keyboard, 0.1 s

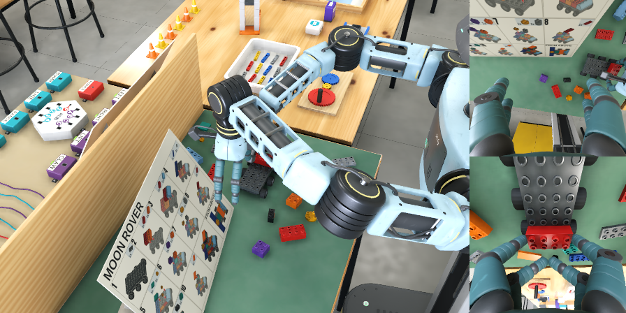R 62 1012 1032, 14 94 33, -91 -1 42, 62, tips 18 -37 130, 19 42 131, -19 8 125, -19 -7 125. L -26 826 770, 0 100 0, 22 0 98, 112, tips 19 66 131, 19 -66 131, -19 -66 131, -19 66 131. Base. Camera 1973, -2 71 71, 100 3 0

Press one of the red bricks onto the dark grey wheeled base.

R> d3 r10 s1 e2 z32 thumb 0 -14 0 index 0 14 0 middle 0 23 4 ring 0 -24 4
